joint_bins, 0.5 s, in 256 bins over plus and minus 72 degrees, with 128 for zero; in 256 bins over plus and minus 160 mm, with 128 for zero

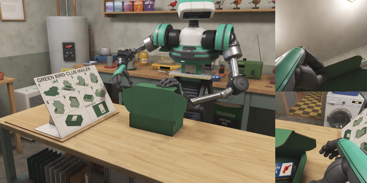R joints 32 57 -30 112 56 -55 57, 531 -195 178, 8 53 -85, 99 -15 0, 69, tips 15 5 124, 21 88 126, 4 88 125, -12 89 122, -27 87 110. L joints 28 24 -55 85 -127 -52 154, 556 9 216, 91 -42 7, 7 -1 -100, 0, tips 14 -41 124, 21 -53 126, 4 -54 124, -13 -53 122, -28 -53 110. Torso joints 312. Base. Camera 1617 479 522, -84 -47 -28, -49 87 0

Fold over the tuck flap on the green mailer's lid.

128 128 128 128 128 128 128 181 128 128 128 128 128 128 128 128 128 128 128 128 128 128 128 126 126 129 127 128 127 125 0 127 137 132 129 121 131 128 127 129 127 125 128 128 128 128 128 128 128 128
